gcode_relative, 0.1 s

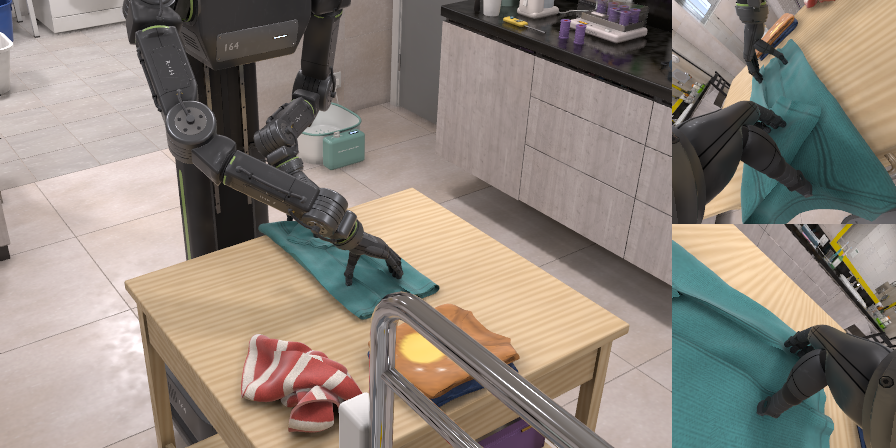R 541 5 835, 1 2 -100, 18 98 2, 81, tips 13 -6 103, 18 89 104, 3 89 105, -11 90 102, -24 88 86. L 300 -2 835, 6 1 -100, -98 -19 -6, 81, tips 12 10 103, 18 -81 106, 4 -90 106, -11 -90 102, -23 -87 86. Base. Camera 1696 -824 1776, -73 47 -50, 55 84 -1

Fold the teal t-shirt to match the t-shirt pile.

T1 G91 G1 X0.8 Y0.0 Z6.7 A0.0 B0.0 C0.0 S80.5
T1 M100 (thumb) -0.1 -0.9 -0.5
T2 G91 G1 X0.1 Y0.1 Z5.4 A0.0 B0.0 C0.0 S80.0
